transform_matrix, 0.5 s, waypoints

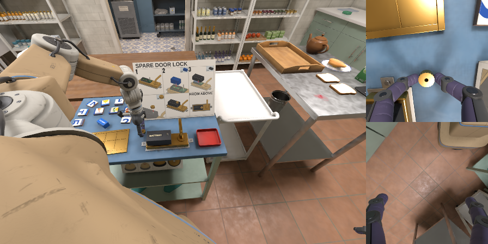R 458 -364 947, 0 0 -100, 0 100 0, 126, tips 0 -74 146, 0 74 147. L 289 529 876, 0 0 -100, 69 72 0, 23, tips 0 19 146, 0 -20 146. Base. Head 42 48. Camera 72 54 1477, 50 45 -74, 67 -74 0
right matrix: -1.000 0.000 -0.002 0.458 0.000 1.000 0.000 -0.364 0.002 0.000 -1.000 0.947; gripper: 0.126; thumb: 0.000 -0.074 0.146; index: 0.000 0.074 0.147
left matrix: -0.724 0.689 -0.004 0.289 0.689 0.724 -0.001 0.529 0.002 -0.003 -1.000 0.876; gripper: 0.023; thumb: 0.000 0.019 0.146; index: 0.000 -0.020 0.146
base: 0.000 0.000 0.000
head: 0.734 0.836

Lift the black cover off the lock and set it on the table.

right matrix: -1.000 0.000 -0.002 0.458 0.000 1.000 0.001 -0.364 0.002 0.001 -1.000 0.947
left matrix: -0.725 0.689 -0.004 0.289 0.689 0.725 -0.001 0.526 0.002 -0.003 -1.000 0.937; gripper: 0.076; thumb: 0.000 0.047 0.146; index: 0.000 -0.046 0.147
